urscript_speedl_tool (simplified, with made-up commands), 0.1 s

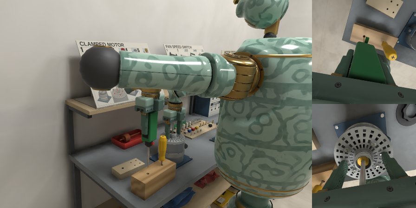R 102 413 972, 1 100 -2, 69 1 72, 72. L -8 299 736, 1 100 -1, 57 1 82, 43. Base. Camera 548, 1 27 96, 100 -5 0

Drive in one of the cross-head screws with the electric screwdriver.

right: speedl(in_tool([-0.012, -0.001, -0.097, 0.23, -0.19, 0.36]), a=5)
right: rq_move(72)
left: speedl(in_tool([0.000, 0.000, 0.000, 0.00, 0.00, 0.00]), a=5)
left: rq_move(178)
set_base([0.000, 0.000, 0.00])
